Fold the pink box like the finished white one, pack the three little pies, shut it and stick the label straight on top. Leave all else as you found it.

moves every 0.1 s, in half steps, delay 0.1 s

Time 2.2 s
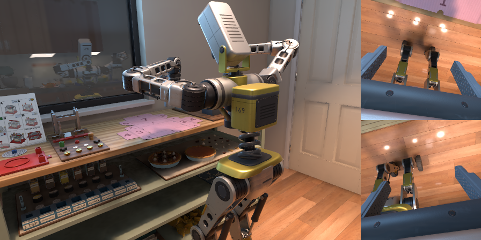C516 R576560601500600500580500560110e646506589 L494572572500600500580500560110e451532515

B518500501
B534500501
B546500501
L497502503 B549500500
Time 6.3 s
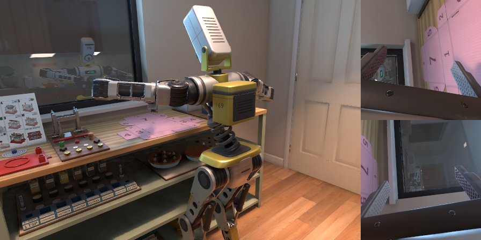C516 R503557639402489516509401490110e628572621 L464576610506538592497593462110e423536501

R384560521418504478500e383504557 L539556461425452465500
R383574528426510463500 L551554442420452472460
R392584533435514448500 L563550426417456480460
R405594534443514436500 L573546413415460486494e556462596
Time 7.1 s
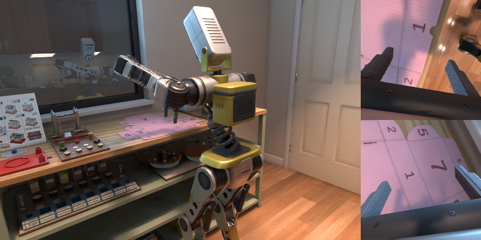C516 R463589646427568507464453580099e575561637 L484601588490599514559517421089e439519537

R504522439455476452500 L502540499
R505506467477488478500
hold
hold
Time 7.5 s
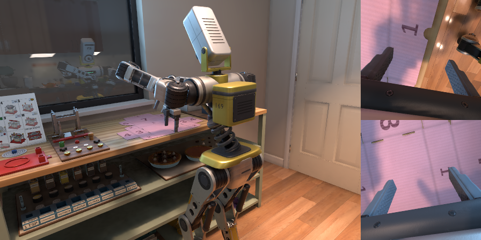C516 R462595636456586474442495581090e556557633 L484611588490599512559516420089e439524540

L500500500
hold
R500504500
R500518500
R503534501497498499500
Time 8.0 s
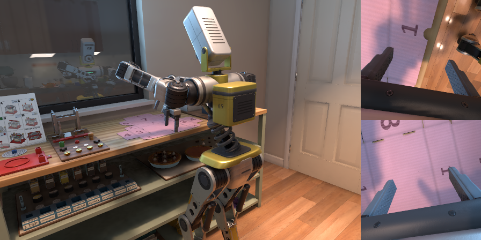C516 R462595636456586474442495581090e556557633 L485611588491599513558516420089e439524540

R504556500497498497500
R505570498497498497500
R505570498497498497500
R504560500497498497500
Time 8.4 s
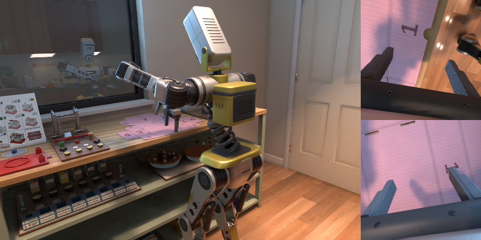C516 R463606636458586472441497581090e556562631 L485611588491599513558516420089e439524540

R504546500
R504534500499500498500
R512532508
R518536512
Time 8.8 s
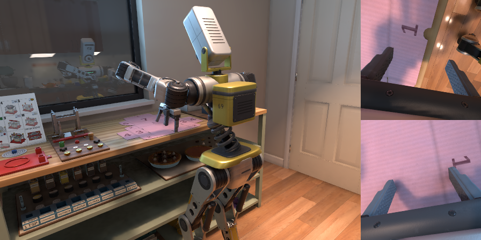C516 R464616636460587470440500580090e555567630 L485611588491599513558516420089e439524540

R520538511
R522538505
R524538494
R526538484
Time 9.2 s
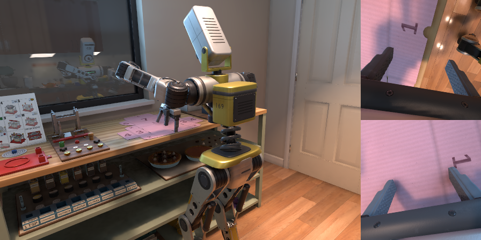C516 R465617636457585469441499581090e557569630 L484611587490599513559516420089e439524540

R526538475 L499500503
R524538470e524512505
R519538469e520510504
R517538475
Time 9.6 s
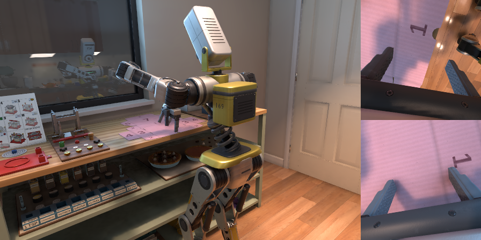C516 R468617633457585470441499581089e562569632 L485611588490599513558516420089e439524540

R509538485
R504538494
R503538497
hold
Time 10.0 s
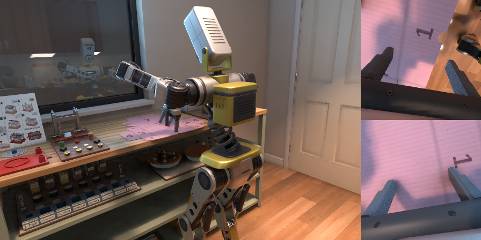C516 R470617631458586470441500581089e563569632 L485610587490599513558516420089e439524540

R503538497
hold
L497504503
L496518506503500501500
L495532509506502504500
L493538510507502506500
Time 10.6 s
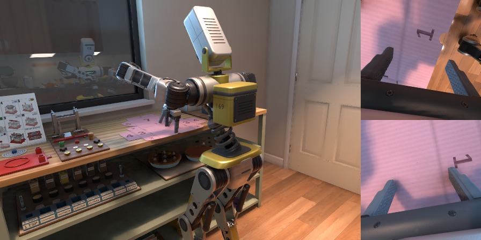C516 R469617631458586470441500581089e563569632 L484613588489598514558518421089e439525541

L492536512506500504500
L488524516506500504500
L486508517506500504500e504498505
L489490516506500504500
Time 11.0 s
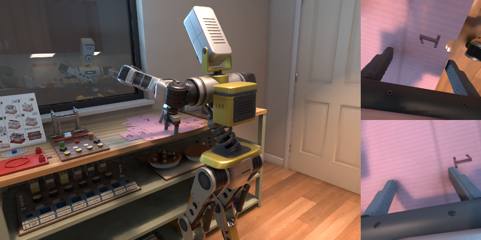C516 R469617631458586470441500581089e563569632 L483619590486597519557524421089e440529543

L491476510509500505500
L493462510512500508497
L491450510510500509500
L488448516503498503490
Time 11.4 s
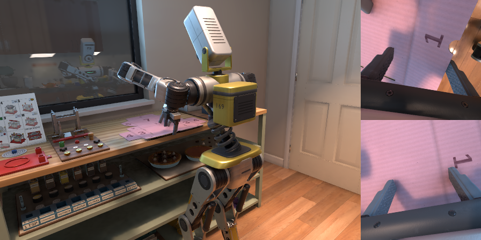C516 R469617631458586470441500581089e563569632 L482613591482595526555531423088e440525542

L484452523493498494474
L476462535487500490500
L469474543484500488488
L468486545485500487500e499506503
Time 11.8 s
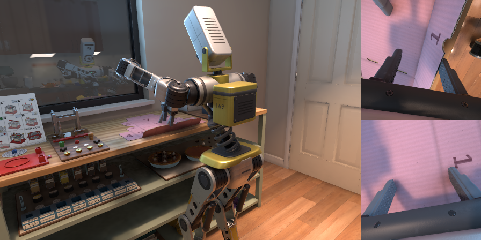C516 R469617631458586470441500581089e563569632 L479604596485597519557524421051e440521539

L468498545486500489493
L467508543490500491500
L468514541
L473520534497500497500
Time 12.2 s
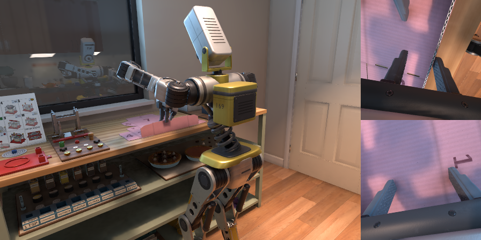C516 R469617631458586470441500581089e563569632 L473603604493599510558512420044e440524541

L479522527
L485518520
L490510511500498500460
L495494494499486498460
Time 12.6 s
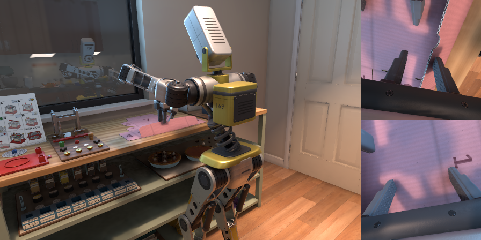C516 R469617631458586470441500581089e563569632 L470606608494599509558511419044e441528544

L496478477501472497461
L494458463503456497500e488462464
L496450447500442496500e486454454
L492458438499434494500e483460446
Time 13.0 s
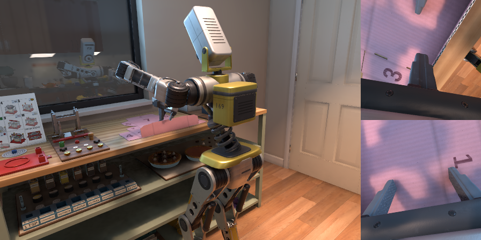C516 R469617631458586470441500581089e563569632 L470599602494599508577510437000e439524540

L486472434499432492500e481472443
L477488434497430493500e480482441
L473498435498430495500e480488441
L471504434498430495500e480494441
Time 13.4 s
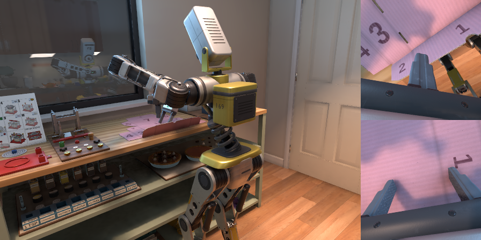C516 R469617631458586470441500581089e563569632 L466594587496600505598505483000e435517527

L471504434495430494500e481496438
L471502436495430494500e482502436
L472508438498432495500e484508435
L476532447498442495500e480530445
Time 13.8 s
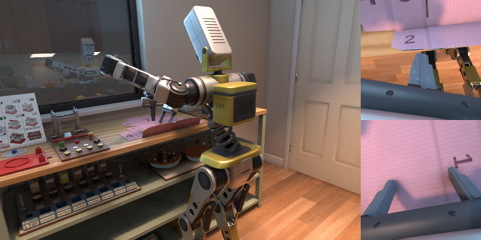C516 R469617631458586470441500581089e563569632 L461594573498600502594501535000e430516513

L480556461498456496500e480544465
L488566479497474499500e483548490
L496558495e487542506
L499536503e493528508
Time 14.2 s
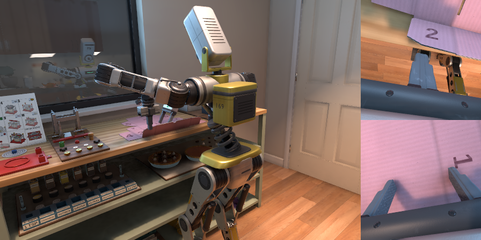C516 R469617631458586470441500581089e563569632 L458605565500600500581500559000e426524505

hold
hold
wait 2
L497502503
L495504504
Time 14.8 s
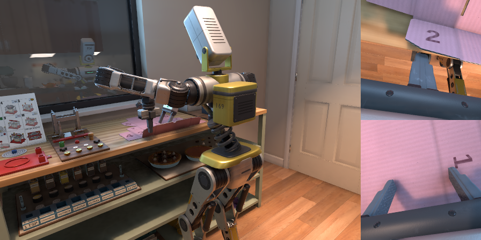C516 R469617631458586470441500581089e563569632 L458608565500600500581500559000e425528506

L495504504
hold
L497502503
hold
L498504505
L497516519
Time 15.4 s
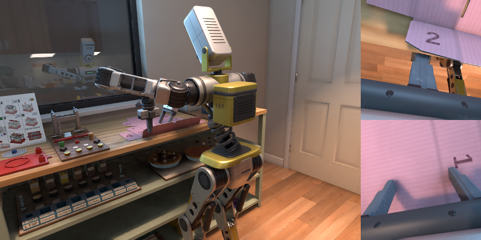C516 R469617631458586470441500581089e563569632 L457608566500600500581500559000e425528506

L493528534
L480528533
L466520526
L459512531
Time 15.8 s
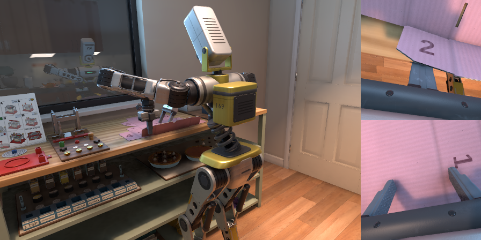C516 R469617631458586470441500581089e563569632 L456612571500600500581500559000e426530511

L462506543
L472502554
L481502561499500498500e511498545
L496502565
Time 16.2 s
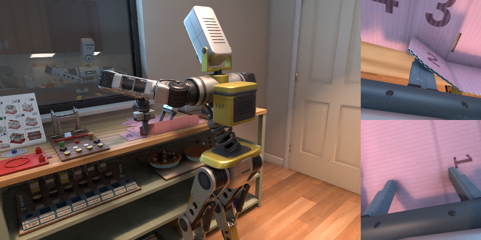C516 R469617631458586470441500581089e563569632 L448614579500600500581500559000e426532516

L513502562
L529502555
L540502546
L550502533
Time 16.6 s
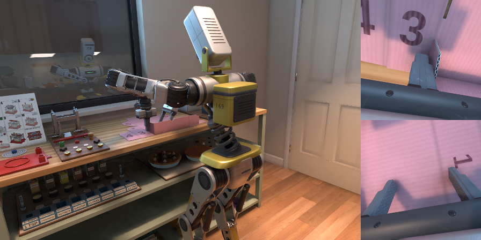C516 R469617631458586470441500581089e563569632 L451614591500600500581500559000e430532528

L553502520
L547502507
L539502500e511488515
L529502496
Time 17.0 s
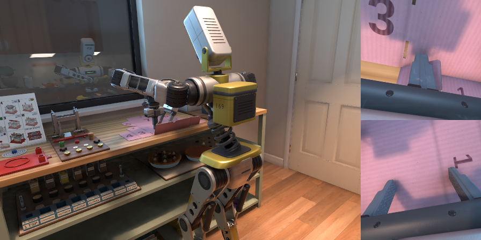C516 R469617631458586470441500581089e563569632 L462614596500600500581500559000e434532535

L516500497
L495492513
L473482534500502500540
L448474550500502500540
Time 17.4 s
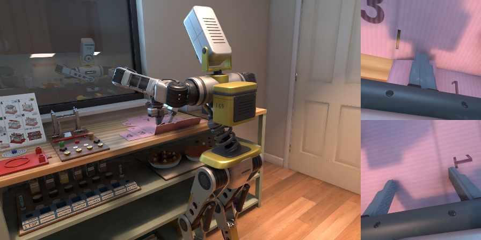C516 R469617631458586470441500581089e563569632 L466613596500600500581500559000e435531537

L424470556501504497532
L402474550502508495500
L388482539504510494500e496516500
L382488531504512494500e499516503
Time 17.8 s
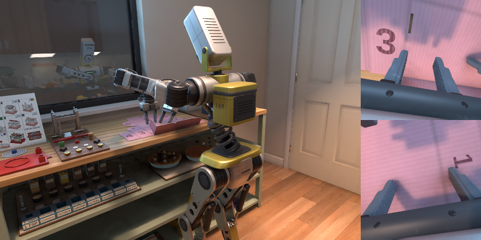C516 R469617631458586470441500581089e563569632 L451606607502600501583498556044e435533538

L382494526505512496500
L394508519503512497500
L411520511503510497500
L442532502
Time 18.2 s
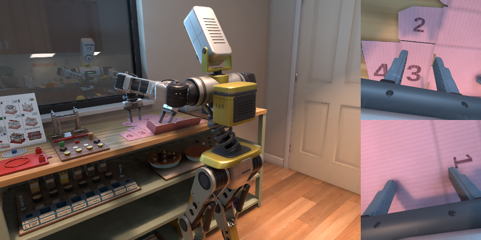C516 R469617631458586470441500581089e563569632 L427605612507600503587493548044e436538540

L469536494
L487524495
L494510501
hold
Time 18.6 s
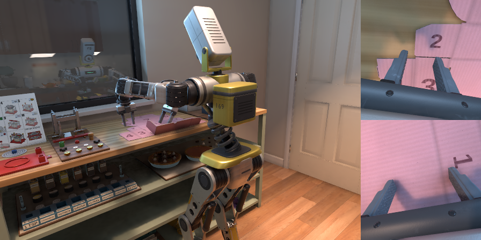C516 R469617631458586470441500581089e563569632 L418610611508600504588491546044e436543541

hold
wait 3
L498504501
hold
hold
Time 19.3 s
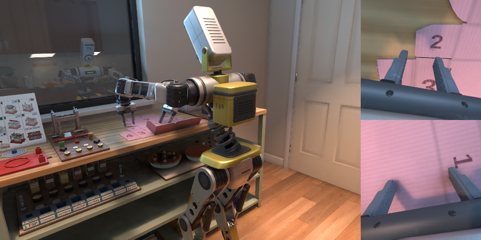C516 R469617631458586470441500581089e563569632 L419610611507600504588492546044e436543541

hold
L500522504
L502540505
L505542506
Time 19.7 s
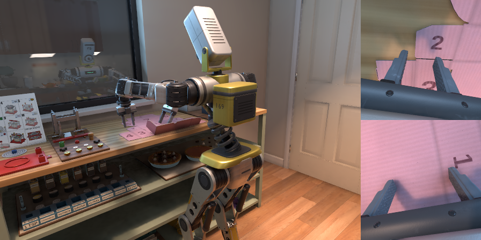C516 R469617631458586470441500581089e563569632 L419613611507600504588492546044e436544541

L503530507
L502520505
L502514505
L509508509
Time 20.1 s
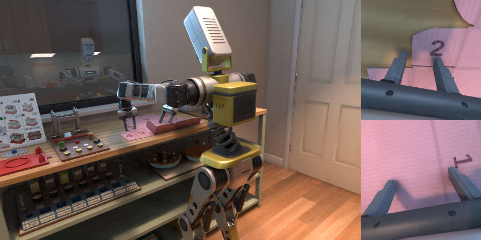C516 R469617631458586470441500581089e563569632 L420618612507600504588492546044e437548543

L515508515
L517508514
Re498512495 L511508510504500498500e501494502
L509502509519500503500
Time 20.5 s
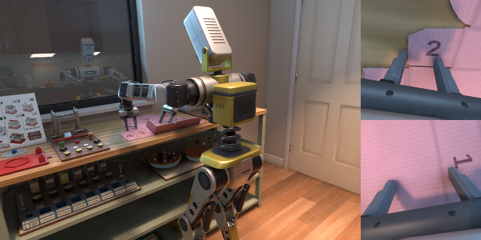C516 R469617631458586470441500581089e563569632 L421618613506600504588493547045e438548544

L509496511536496506500
L509490516540476506500
L509484520537454505500
L513474520525462502500
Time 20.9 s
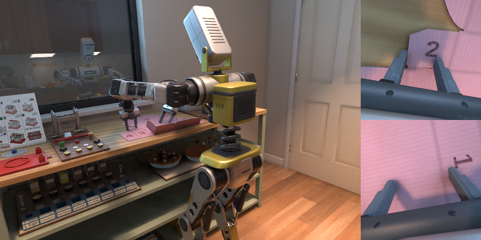C516 R469617631458586470441500581089e563569632 L421617614497597526582488556045e431543533

L520462520
L530454524e506472504
L540450530e510472513
L551458536502504490500e513478518
